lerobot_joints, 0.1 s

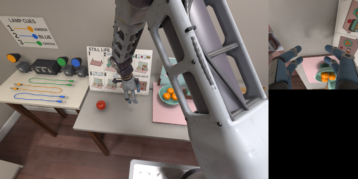R joints -34 46 107 -18 37 54, 632 243 118, -2 -23 -97, 100 -9 0, 64, tips 18 -40 147, 18 41 147, -18 40 146, -18 -39 146. Torso joints 556. Base. Camera 194 198 703, 64 7 -77, 10 -99 0
{"j1.pos": -33.8, "j2.pos": 46.5, "j3.pos": 106.6, "j4.pos": -17.6, "j5.pos": 36.8, "j6.pos": 54.0, "grip.pos": 51, "thumb_x.pos": 18.5, "thumb_y.pos": -40.0, "thumb_z.pos": 146.5, "index_x.pos": 18.4, "index_y.pos": 40.5, "index_z.pos": 146.7, "middle_x.pos": -18.4, "middle_y.pos": 39.6, "middle_z.pos": 146.4, "ring_x.pos": -18.4, "ring_y.pos": -39.4, "ring_z.pos": 146.4, "t1.pos": 555.9, "forward.pos": 0.0, "left.pos": 0.0, "turn_left.pos": 0.0}

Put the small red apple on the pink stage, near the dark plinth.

{"j1.pos": -38.0, "j2.pos": 48.1, "j3.pos": 103.9, "j4.pos": -13.6, "j5.pos": 34.7, "j6.pos": 49.3, "grip.pos": 51, "thumb_x.pos": 18.5, "thumb_y.pos": -40.3, "thumb_z.pos": 146.5, "index_x.pos": 18.4, "index_y.pos": 40.2, "index_z.pos": 146.7, "middle_x.pos": -18.4, "middle_y.pos": 39.6, "middle_z.pos": 146.3, "ring_x.pos": -18.4, "ring_y.pos": -39.6, "ring_z.pos": 146.3, "t1.pos": 555.9, "forward.pos": 0.0, "left.pos": 0.0, "turn_left.pos": 0.0}
